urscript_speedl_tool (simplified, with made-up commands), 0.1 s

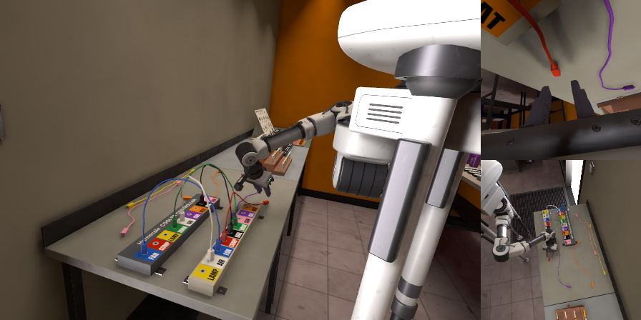R 125 389 937, 39 79 48, -78 0 62, 32. Base. Camera 449, 2 27 96, 100 -8 0

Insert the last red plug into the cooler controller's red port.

speedl(in_tool([0.034, -0.011, 0.077, 0.04, -0.06, 0.05]), a=5)
rq_move(181)
set_base([0.000, 0.000, 0.00])
